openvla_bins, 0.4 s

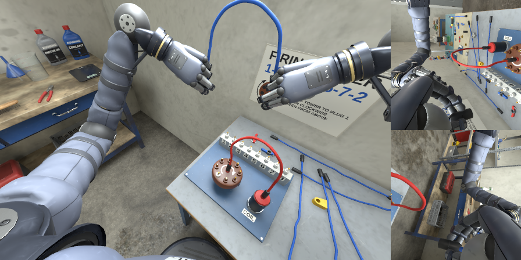R 189 -76 387, -24 4 97, -92 30 -24, 10, tips 15 33 124, 23 58 125, 7 57 125, -10 43 56, -22 41 51. L 28 -128 434, 58 13 81, -58 -63 51, 9, tips 16 -34 124, 24 -58 125, 6 -58 126, -10 -43 56, -22 -42 51. Base. Camera 637, 0 -67 -74

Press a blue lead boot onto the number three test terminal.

128 128 128 128 128 128 0 128 128 128 128 128 128 128 128 128 128 128 128 128 128 128 128 128 128 128 128 128 0 128 128 128 128 128 128 128 128 128 128 128 128 128 128 128 128 128 86
